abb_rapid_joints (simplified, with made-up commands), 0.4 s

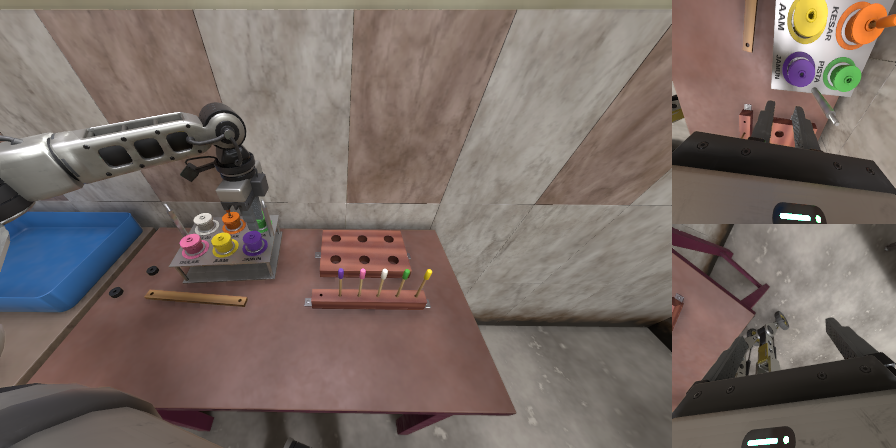R joints 106 101 -93 129 -85 101 -131, 270 -400 1053, 0 0 -100, -34 -94 0, 110. L joints 84 64 -84 104 -92 91 -37, 435 307 999, 1 -1 -100, 97 22 1, 26. Torso joints 462. Base. Camera 120 23 1340, 70 21 -68, 28 -96 0
T_ROB_R: MoveAbsJ [105.7,101.4,-93.3,129.3,-84.7,101.1,-131.4], v10, fine, tool0;
T_ROB_R: g_MoveTo 110.0;
T_ROB_L: MoveAbsJ [83.8,63.5,-83.7,103.9,-92.4,90.6,-36.9], v10, fine, tool0;
T_ROB_L: g_MoveTo 26.0;
Set_torso [461.5];
Set_base [0.0,0.0,0.0];

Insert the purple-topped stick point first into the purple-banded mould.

T_ROB_R: MoveAbsJ [105.5,101.5,-93.6,129.4,-84.9,100.7,-131.5], v10, fine, tool0;
T_ROB_L: MoveAbsJ [83.4,53.4,-85.7,112.6,-94.0,90.0,-17.9], v300, fine, tool0;
T_ROB_L: g_MoveTo 29.0;
Set_torso [463.2];
